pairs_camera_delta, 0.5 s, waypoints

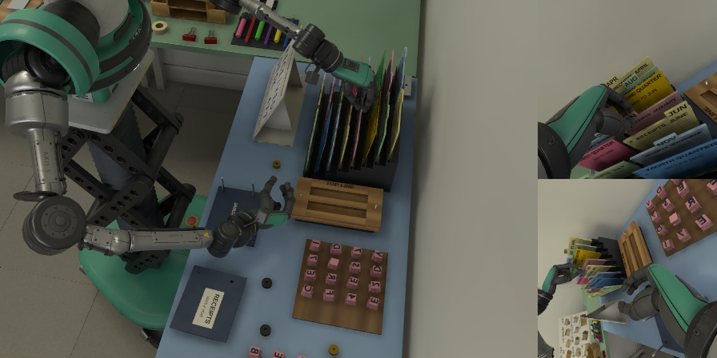R 24 14 1298, 15 -79 60, 76 48 44, 19, tips 15 29 124, 24 64 126, 6 64 125, -10 41 66, -21 39 60. L 233 -185 1406, 22 63 74, -95 -1 30, 0, tips 15 -39 124, 24 -54 125, 6 -54 125, -10 -40 65, -21 -39 58. Base. Camera 1184, 0 -61 -79

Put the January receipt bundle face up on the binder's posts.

R: position x=+0 y=+0 z=+0 grip=+1 thumb thumb_x=+0 thumb_y=+0 thumb_z=+0 index index_x=+0 index_y=-1 index_z=+0 middle middle_x=+0 middle_y=+0 middle_z=+0 ring ring_x=+0 ring_y=+0 ring_z=+0 little little_x=+0 little_y=+0 little_z=+0 | L: position x=+0 y=-6 z=-7 rotation rx=+0.5 ry=-2.0 rz=+1.6 thumb thumb_x=+1 thumb_y=-12 thumb_z=-4 index index_x=-2 index_y=+5 index_z=-2 middle middle_x=+0 middle_y=+5 middle_z=-3 ring ring_x=+0 ring_y=+0 ring_z=-5 little little_x=+0 little_y=+0 little_z=-4 | base forward=+0 left=+0 turn_left=+0.0
